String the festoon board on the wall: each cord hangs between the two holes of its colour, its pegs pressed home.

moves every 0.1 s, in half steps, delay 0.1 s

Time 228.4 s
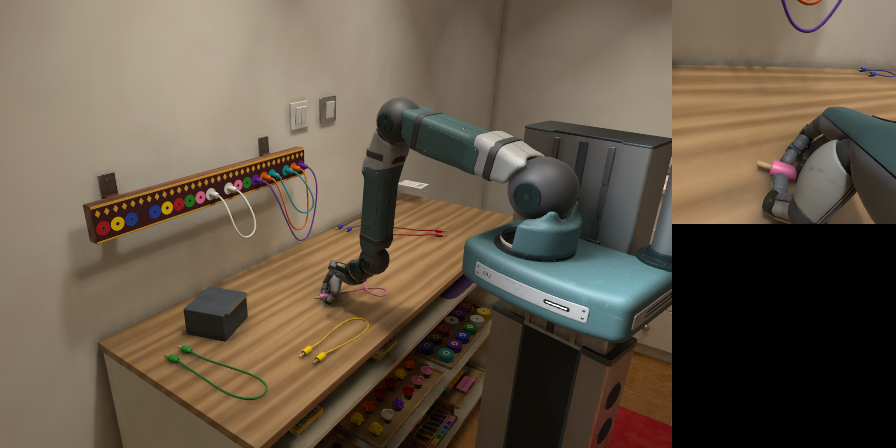C521 R490676553450587494485499599003t518532606i518559608m507544571e534547517

Rm500500497
hold
Rm500500497
hold
R500498500t500504498i501494497m500500497
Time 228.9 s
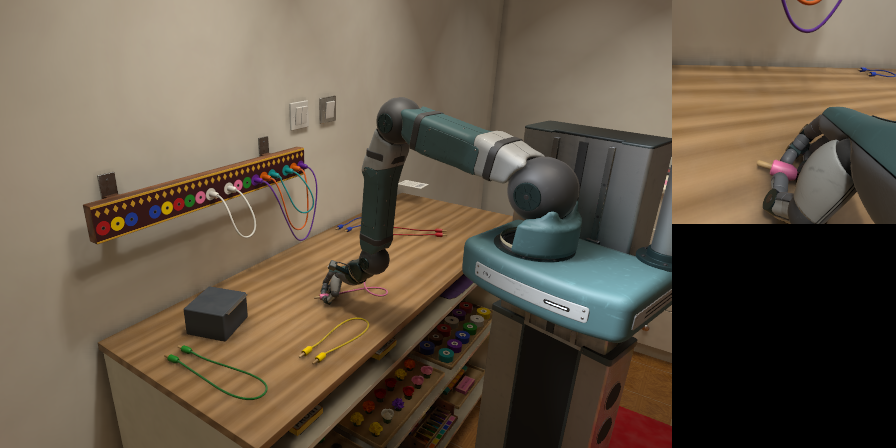C521 R490676553450587494485499599003t518533606i518559608m507544566e534547517

R500476500t501507496i502491495m500501498
R498446501t501509495i502490494m500501498
R500414500491508502500t501510495i502489495
R501394502480518507500
R501380502472528511500
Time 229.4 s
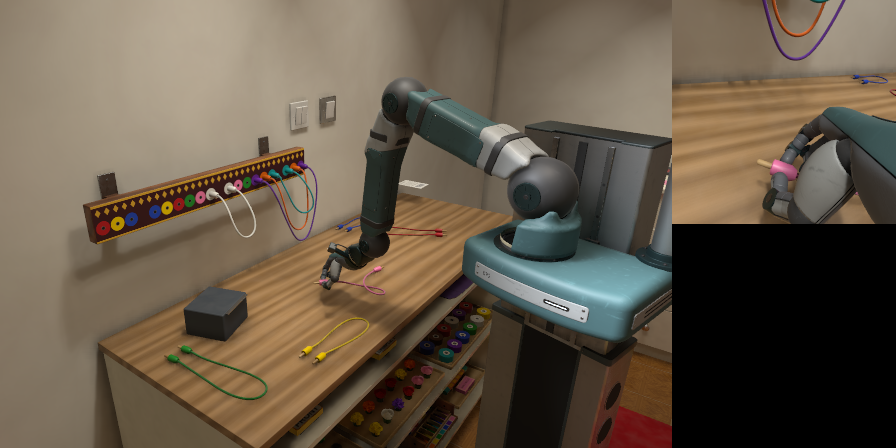C521 R490662553449585492489503599003t518533606i519558608m507545563e536536515

R501372502465536511500
R502370499462540511500
R502370499462540511500
R500370500470536508500
R499368498477526507500
